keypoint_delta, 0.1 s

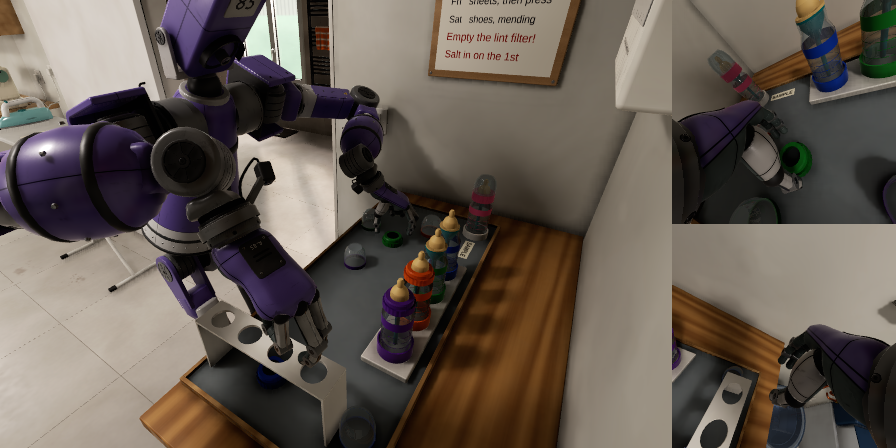R -60 335 288, 1 100 0, 74 0 -68, 42, tips 15 18 124, 24 75 125, 7 75 125, -10 40 66. L 147 543 836, 0 100 0, -100 0 5, 71, tips 15 -4 124, 24 -90 125, 6 -90 126, -10 -40 66. Base. Camera 1477, -1 53 85, 100 2 0

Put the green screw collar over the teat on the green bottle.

R500500500t500500500i500500500m500500500r500500500 L500511499505500502496500502t500498500i500501500m500501500r500500500 B500500500
